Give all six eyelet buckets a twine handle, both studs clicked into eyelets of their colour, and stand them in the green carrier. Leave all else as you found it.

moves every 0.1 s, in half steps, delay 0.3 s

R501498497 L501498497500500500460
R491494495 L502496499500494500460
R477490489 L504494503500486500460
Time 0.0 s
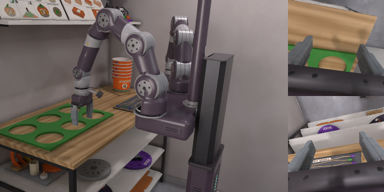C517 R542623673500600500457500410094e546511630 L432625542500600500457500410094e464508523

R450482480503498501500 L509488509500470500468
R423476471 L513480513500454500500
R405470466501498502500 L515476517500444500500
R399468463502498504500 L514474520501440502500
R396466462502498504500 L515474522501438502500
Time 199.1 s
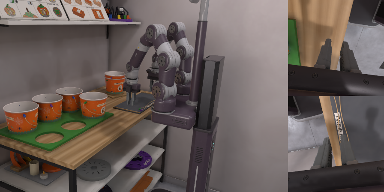C517 R519632716493598484410500544022e550520693 L484634639500600500590500456022e513523604

hold
B500497500
B500486501
B501472501
B502459502
B502449502
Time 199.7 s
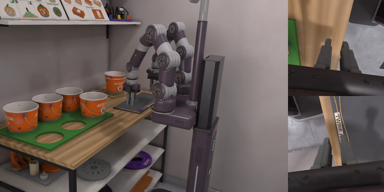C517 R519631717493599485410500543022e551520695 L484634640500600500590500456022e514523607

B501443502
B502441502
B502443503
B502449502
L498500496 B501458502
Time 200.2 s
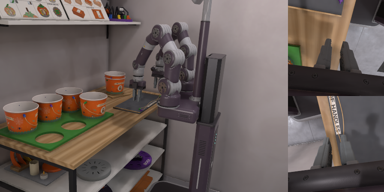C517 R529632744493598484410500543022e560520721 L495634666500600500590500457022e524523632

B501470501
B500484501
hold
hold
hold
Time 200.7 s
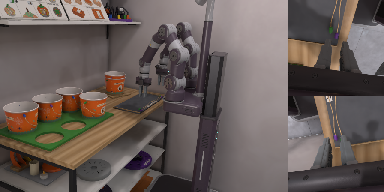C517 R536632763493598484409500542022e567520739 L502634685500600499591500457022e532523650

hold
hold
hold
hold
hold
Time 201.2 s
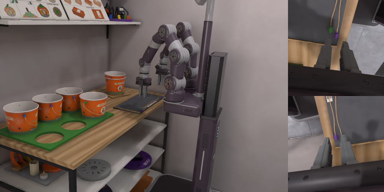C517 R536632762493598484409500542022e567520739 L502634684500600500591500458022e532523650

R504522498500500500496
R508548498
R509568500
R509578500
R508574498
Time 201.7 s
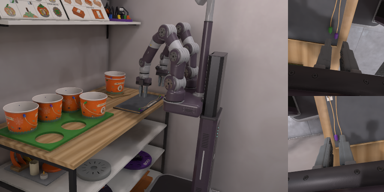C517 R536635762493598484409501542018e566521741 L502634684500600500591500458022e532523650

R505562497503500501500
R504540498
R502522499
R502510499
hold
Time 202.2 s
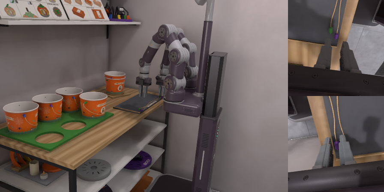C517 R538654762493598484409500542018e557531753 L502634684500600500591500458022e532523650

hold
hold
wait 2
R498496496
hold
hold
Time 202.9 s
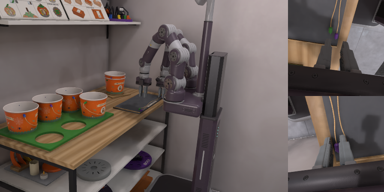C517 R538656762493599484409500542018e555533755 L502634684500600500591500458022e532523650

hold
R502500499500500500482 L504502503
L509504509
L512508516500498500500
L514512520502496499500
L512512516
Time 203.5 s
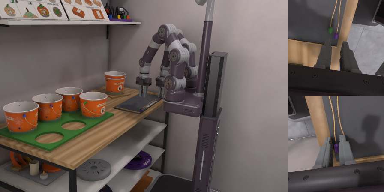C517 R538656762493599484409500542018e555533755 L502634684500600500591500458022e531523651

R499496498 L509506509
R501488497 L504502504
R502480499
R504482509
R509488518
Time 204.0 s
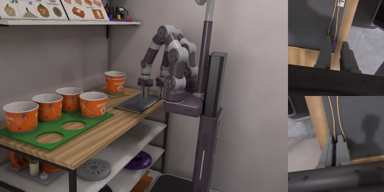C517 R538656762493599484409500542010e556533754 L505637689500600500591500459022e531525654

R513494527
R515498530
R514498524
R512498519
hold
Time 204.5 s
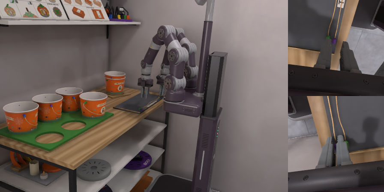C517 R539652766493598484409500542010e558531755 L505637689500600500591500459022e531525654

R501498502
hold
hold
L503518501500500500496
L504540503
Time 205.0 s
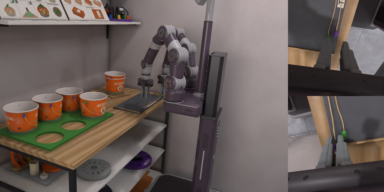C517 R541652770493599484409500542010e560532757 L505637689500600500591500459022e531525654

R502500499 L504558504
L505568506
L502562504
L502550499
L501534497
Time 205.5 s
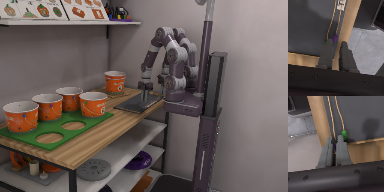C517 R542653770493599484409500542010e560532757 L506647690500600500591500459018e526531662

L501520497
hold
hold
L502498499
hold
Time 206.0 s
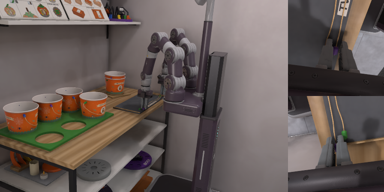C517 R541653770493599484409500542010e560532757 L506658691500600500591500459018e522536668

L501500497500500500482
hold
hold
hold
hold
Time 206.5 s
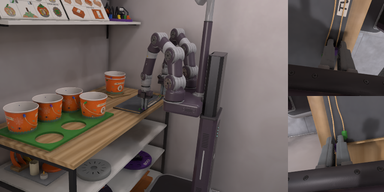C517 R542653770493599484409500542010e560532757 L506658691500600500591500459010e522536668

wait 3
R501496497 L502496499
R501488497 L502488499
R500478496 L502478499
R495460489 L504460504
R490442485501494502500 L505442515500506500500
R480438487505474506500 L499436525500524504500
R469442495509450509500 L488438535500542509500
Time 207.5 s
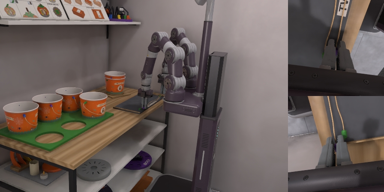C517 R541649770493599485409500542010e561528754 L506655691500600500591500459010e524533665

R456448506513430513500 L478444542501560511500
R449454514517416516500 L470452544499574512500
R446456518520410517500 L467452545500578513500
R446454518522412518500 L467452545499578516500
R441452520524412517500 L465450546495580518500
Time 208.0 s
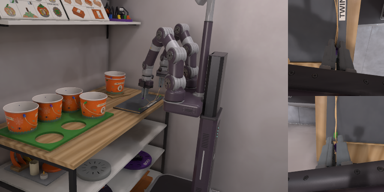C517 R533634769490599490401490500010e565522742 L503639700494600502570506429010e530527661

R439452521527412514500 L461448548494578519500
R436450525529410513500 L459446552492578520500
R435450526529410513500 L459448552490578521500
R435454527530412512500 L458450550488578521500
R436456529534414510500 L458452550485578523500
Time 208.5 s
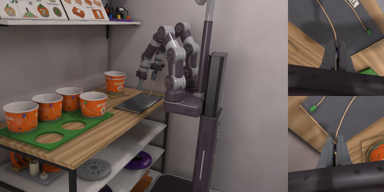C517 R517621775480598500437488423010e565520738 L493625714481598507501507400010e530525662

R435456530538414508500 L455454549484578526500
R435458530539414507500 L454456547482578527500
R435460532541416506500 L455458545478578527500
R435460536542418504500 L454460543476576528500
R435464539546418502500 L454462543475576530500
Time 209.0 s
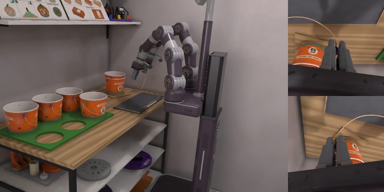C517 R499609783469595509516514402010e562521739 L481612728469594513433488427010e528526667

R435466541547422501500 L452464539473574531500
R433472540544432503500 L446470536474564529500
R427480538537446506500 L438480533479548526500
R422496536525468510500 L425494528489528523500
R418510534513490513500 L418508523498510519500
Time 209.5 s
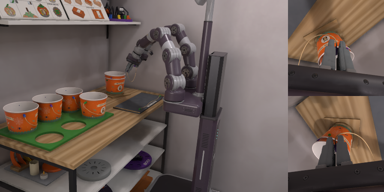C517 R480600794457588518575546452010e554525744 L468602741456588518410456493010e524530673

R421520530508500516500 L416520519504502518500
R428526527504502518500 L424526518506500517500
R443530519504502518500 L439530517506498517500
R459534511504504518500 L456532515506496517500
R476530505503504514500 L473528509504498513500
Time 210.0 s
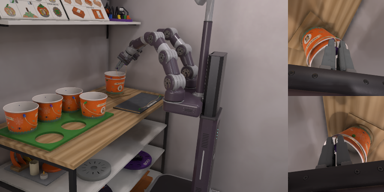C517 R461601803446581522578559476010e544532750 L448603748445581521420442513010e517537679

R489518501501502511500 L488520504504498509500
R498510496 L497510499503498505500
hold
hold
hold
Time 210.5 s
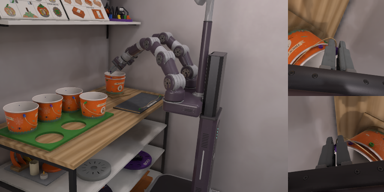C517 R450609806436572525569569477010e538540754 L437611752435572523427432509010e512545684

hold
hold
R503498496 L502498495
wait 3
R507526501502502499500
R513550503
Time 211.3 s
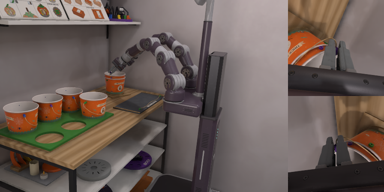C517 R450609806435572525568569477010e538540754 L437612751434572523428431509010e512546684

R506548499
R500532496
R496518493
R496510493
R495506494
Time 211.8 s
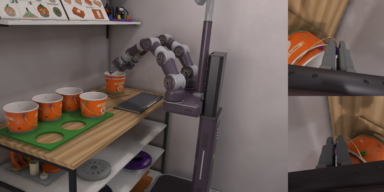C517 R451619807436572526568569477010e537543755 L437612752434572523428431509010e512546684

R495504494
R497502495
hold
hold
L507526496500502500500
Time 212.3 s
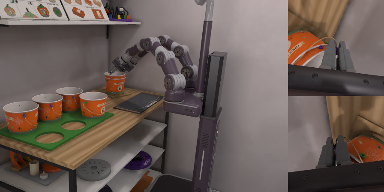C517 R449621806436572526568569477010e535546755 L437612751434572523428431509010e512546684

L513552498
L509550500
L504532503
R501498497 L500518504
L498510505
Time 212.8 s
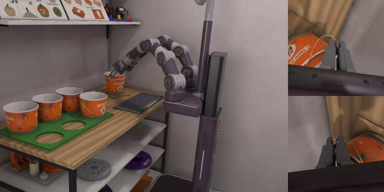C517 R449622806436572526568569477010e535546755 L439620752434572523428431510010e512549686

L496506506
L496506506
R501496493 L500500509
R498496487 L505496511503502501500
R498496483 L508494512503502501500
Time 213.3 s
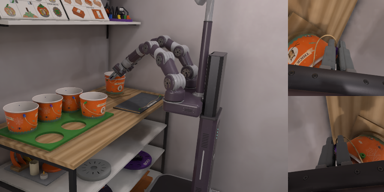C517 R449622806436572526568569477010e535546755 L438624754435572523428431510010e510552688

R499496480 L507492514
L507492514
hold
hold
hold
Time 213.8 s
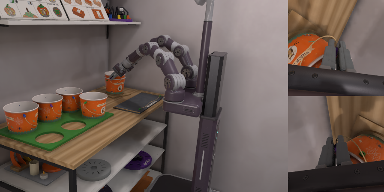C517 R449621805436572528568570477010e535545754 L438624755434572522428431509010e511553689

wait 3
R499500494 L503496501
R499500498 L503496496
R502498499 L502498495
R502498499501500502500
hold
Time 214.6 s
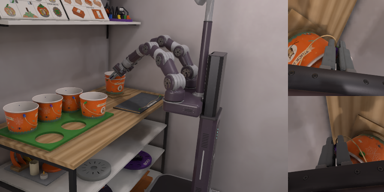C517 R449621805436572526568569476010e535545754 L438624755434572523428431510010e511553689

hold
hold
R502496499500500500512
hold
hold
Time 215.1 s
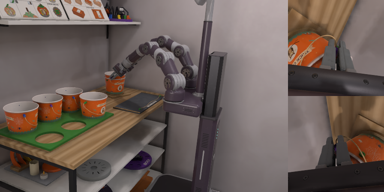C517 R449621805435572526568570477010e536546755 L438624755435572524428431510010e511553688

R503498496
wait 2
R505494497 L502496499
R513488498
R525474497 L501492497
R541456493 L503480496
R545450491e533454486 L503460496e501496497
